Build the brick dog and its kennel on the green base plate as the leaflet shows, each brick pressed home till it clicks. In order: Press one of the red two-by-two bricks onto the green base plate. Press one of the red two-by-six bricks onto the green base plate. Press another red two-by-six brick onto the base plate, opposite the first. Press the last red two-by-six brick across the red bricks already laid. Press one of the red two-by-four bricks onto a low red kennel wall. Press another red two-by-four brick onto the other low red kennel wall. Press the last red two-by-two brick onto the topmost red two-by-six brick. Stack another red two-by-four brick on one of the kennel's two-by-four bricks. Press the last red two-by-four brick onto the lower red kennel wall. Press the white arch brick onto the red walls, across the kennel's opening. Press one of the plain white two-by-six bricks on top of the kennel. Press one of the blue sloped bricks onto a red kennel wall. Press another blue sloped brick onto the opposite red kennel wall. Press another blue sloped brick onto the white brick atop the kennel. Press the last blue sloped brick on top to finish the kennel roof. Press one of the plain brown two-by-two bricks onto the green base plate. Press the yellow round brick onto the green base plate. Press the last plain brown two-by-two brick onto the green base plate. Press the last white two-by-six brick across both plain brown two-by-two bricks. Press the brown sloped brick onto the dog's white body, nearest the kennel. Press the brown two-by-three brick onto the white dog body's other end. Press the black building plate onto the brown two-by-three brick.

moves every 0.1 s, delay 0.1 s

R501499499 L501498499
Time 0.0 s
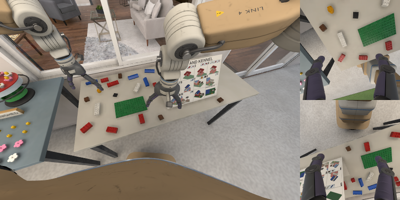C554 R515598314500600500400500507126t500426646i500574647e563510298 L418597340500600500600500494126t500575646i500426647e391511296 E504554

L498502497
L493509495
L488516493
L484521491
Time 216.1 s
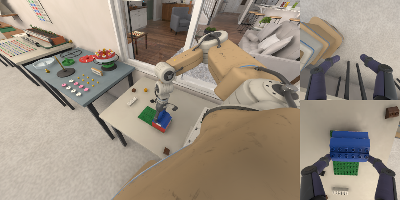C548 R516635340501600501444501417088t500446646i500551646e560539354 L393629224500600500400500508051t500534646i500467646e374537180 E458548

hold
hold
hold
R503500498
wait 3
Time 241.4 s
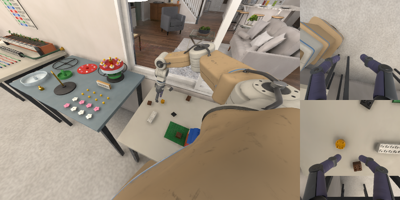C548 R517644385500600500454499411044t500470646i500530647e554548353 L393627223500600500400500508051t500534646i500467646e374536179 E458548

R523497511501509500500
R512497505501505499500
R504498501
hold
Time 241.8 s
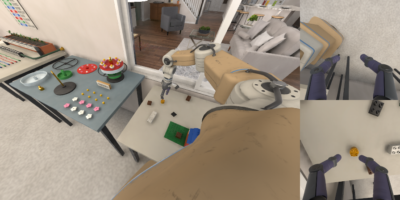C548 R529643391500600500440500420044t500470646i500530647e558548353 L393627223500600499400500508051t500534646i500467646e374536179 E458548

hold
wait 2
R499498498
R498498498
hold
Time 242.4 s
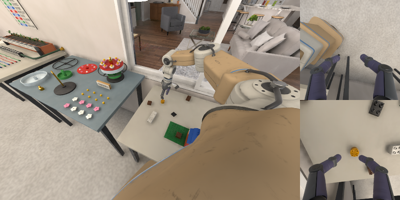C548 R529643392500600500440500420044t500470646i500530647e558548353 L393627223500600499400500508051t500534646i500467646e374536179 E458548

hold
R496506495500499500500t500499500
R492513492
R492519493500499500500
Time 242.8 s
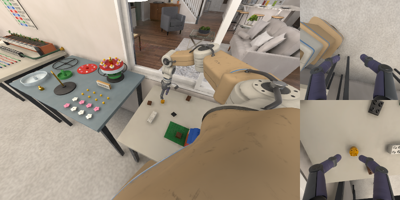C548 R528644391500600500441500420044t500470646i500530647e557549353 L393627223500600500400500508051t500534646i500467646e374536179 E458548

R495521496500498501500
R498519497
R500513498t500505500i500494499
R501506498
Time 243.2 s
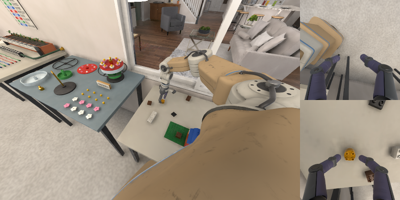C548 R526653389500600499442499418045t500469646i500530647e553554352 L393628223500600499400500508051t500534646i500467646e374536179 E458548

Rt500505500i500494500
Rt500505500i500495500
R500498499t500505500i500496500
Rt500505500i500495500
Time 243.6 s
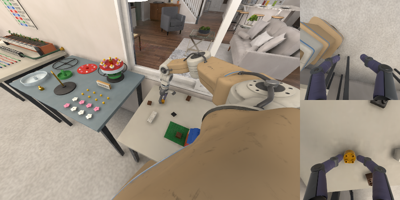C548 R526655389500600500442499418032t500475646i500524647e553556352 L393627223500600500400500508051t500534646i500467646e374536179 E458548

Rt500501500i500499500
Rt500511496i500482494
Rt500522490i500467484
Rt500530485i500457475
R500497499i500459476
R501490498t500529486i500458476
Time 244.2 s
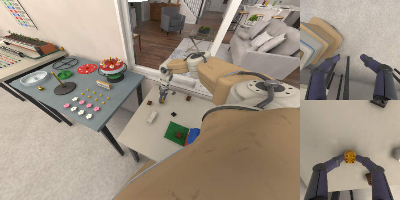C548 R526655389500600500442499418025t500479645i500521646e553556352 L393627223500600499400500508051t500534646i500467646e374536179 E458548

R502482495e507487503
R506482484500499500500
R511486471500498500500
R514490460500498500500
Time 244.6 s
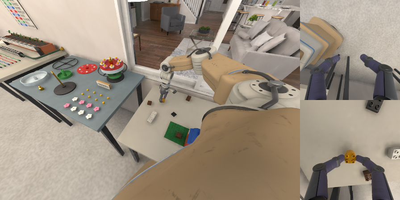C548 R527650386500600500443500418024t500479645i500521646e559551352 L393627223500600499400500508051t500534646i500467646e374536179 E458548

R517493451499497500500
R518497448499496500500
R520499445499496500500
R519499445499496500500
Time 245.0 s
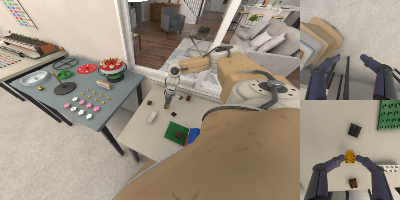C548 R533647367500600501447500415024t500479645i500521646e576548349 L393627223500600499400500508051t500534646i500467646e374536180 E458548

R519499446499496500500
R517500452499496500500
R515500457499497500500
R512501465499498500500
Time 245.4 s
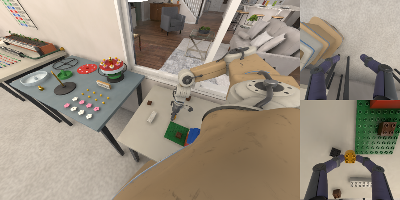C548 R541647344500600501452500412024t500479645i500521646e587548344 L393627224500600499400500508051t500534646i500467646e374536180 E458548

R510501470499498500500
R508503480499498500500
R505506488
R502504494499499500500
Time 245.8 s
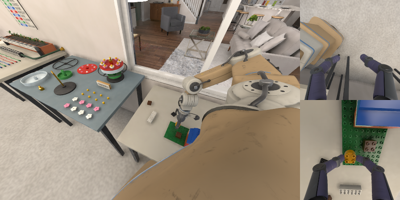C548 R545648332500600500454500411024t500479645i500521646e590549342 L393627224500600499400500508051t500534646i500467646e374536180 E458548

hold
hold
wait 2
R500499500
hold
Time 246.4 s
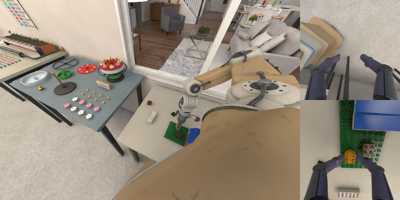C548 R546650331500600499455499411024t500479645i500521646e590549342 L393627224500600499400500508051t500534646i500467646e374536180 E458548

hold
hold
R503500502
R506501506500500501500
R506501506500501501500
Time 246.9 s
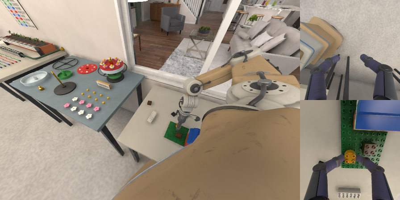C548 R547650332500600499455499411024t500479645i500521646e590549341 L393627224500600499400500508051t500534646i500467646e374536180 E458548

R505501505
R503502502
R501503500
R500504499
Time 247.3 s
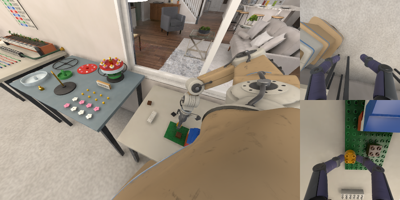C548 R548651334499600499454499411024t500479645i500521646e592549340 L393627224500600499400500508051t500534646i500467646e373536180 E458548

R500503499
R501502499
R501501499
hold
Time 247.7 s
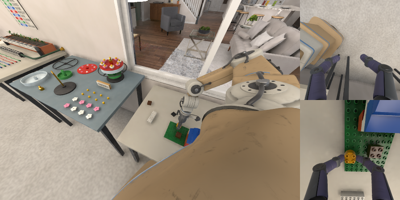C548 R548653334499600499454499411024t500479645i500521646e592549340 L393627224500600499400500508051t500534646i500467646e374536180 E458548

hold
R500504499
R500507499e494501504
hold
hold
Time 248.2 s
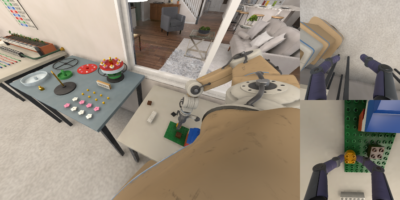C548 R548654334499600499454499411024t500480645i500521646e591550341 L393628224500600500400500508051t500534646i500467646e374536180 E458548

hold
R501501499t500522491i500467484
R500499499t500508497i500488496
R500498499t500499500i500501500
R500496500t500497500i500503500
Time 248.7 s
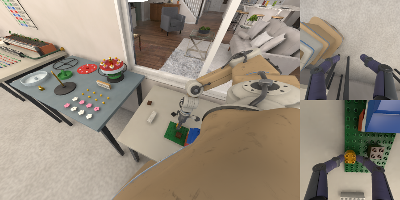C548 R548654334499600499454499411026t500479645i500521646e591549341 L393628224500600499400500508051t500534646i500467646e374536180 E458548

R500489500t500496500i500504500
R498481501t500492500i500507500
R489480510500499500500t500494501
R479484522500497500500
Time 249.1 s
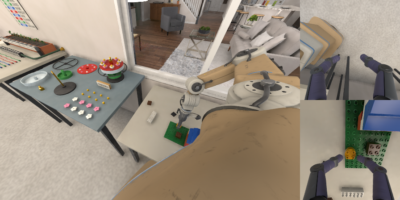C548 R547649335499600499455499411038t500472645i500527646e592548340 L393628224500600500400500508051t500534646i500467646e373536180 E458548

R469489532500496500500
R463492538500495499500
R460495540500495499500
R458496541501495500500e453500518
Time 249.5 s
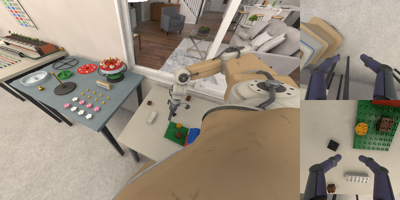C548 R533645349499600499460498408043t500470646i500530646e582548346 L393628224500600499400500508051t500534646i500467646e374536180 E458548

R459496542501495500500
R460496542501495500500
R460496540501495500500
R463497538502495500500
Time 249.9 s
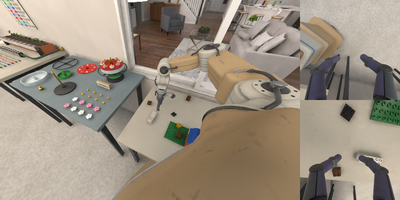C548 R515644368500600498467498405043t500470646i500530646e562548353 L393628223500600499400500508051t500534646i500467646e374536180 E458548

R468497533502496500500
R474498527502496500500
R479498522502497500500
R484498516502498500500
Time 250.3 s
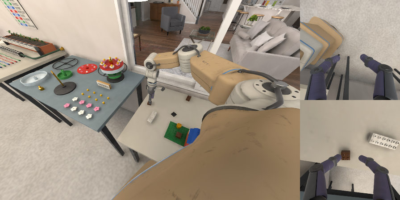C548 R502643382500600499474499404043t500470646i500530646e542549353 L393628223500600499400500508051t500534646i500467646e374536179 E458548

R492498509
hold
hold
hold
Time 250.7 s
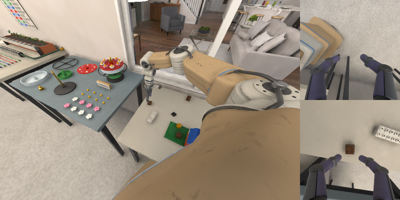C548 R498643385500600500475500403043t500470646i500530646e533549351 L393628223500600500400500508051t500534646i500467646e374536179 E458548

hold
hold
R502499498
hold
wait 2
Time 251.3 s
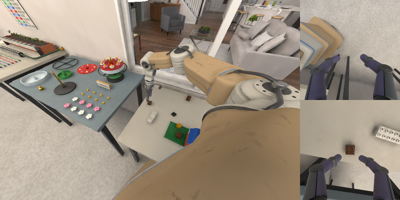C548 R499643385500600500475500403043t500470646i500530646e534549351 L393628223500600500400500508051t500534646i500467646e374536179 E458548

R501507498t500499500i500501500
R501515498
R502520498500499500500
R502521498t500499500
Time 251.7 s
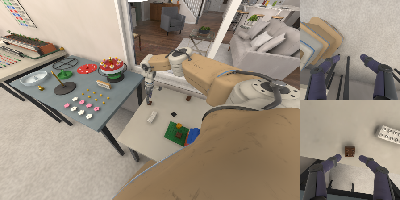C548 R499647385500600500475500403044t500470646i500530646e533552351 L393628223500600500400500508051t500534646i500467646e374536179 E458548

R501518498
R501512499500500500500
R501505499
hold
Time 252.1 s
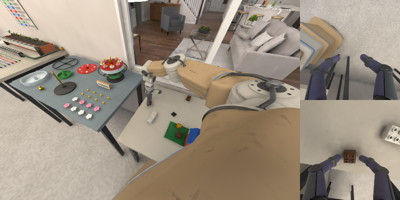C548 R499655385500600499476499403045t500469646i500531646e529557348 L393628223500600500400500508051t500534646i500467646e374536179 E458548

hold
Rt500505500i500496500
hold
Rt500505500i500496500
Rt500505500i500496500
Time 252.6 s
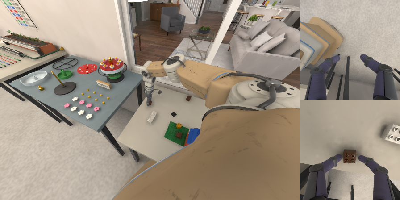C548 R499655385500600500476500403039t500472646i500528646e528558348 L393628223500600500400500508051t500534646i500467646e374536179 E458548

Rt500505500i500496500
Rt500505500i500496500
Rt500505500i500496500
Rt500501500i500499500
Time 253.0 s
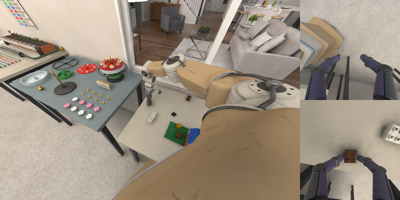C548 R499655385500600500476500403030t500478646i500524646e528558348 L393628223500600500400500508051t500534646i500467646e374536179 E458548

R502499498t500511496i500483495
Rt500522490i500467485
R502497498t500530484i500458476
R501489498t500529485i500459477
R503481496t500529485i500458476
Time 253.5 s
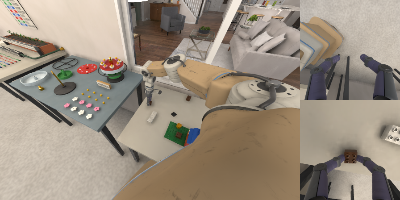C548 R499655385500600500476500403025t500481645i500522646e529558348 L393628223500600500400500508051t500534646i500467646e374536179 E458548

R510481488i500458477
R518485479
R519491477
R516496481
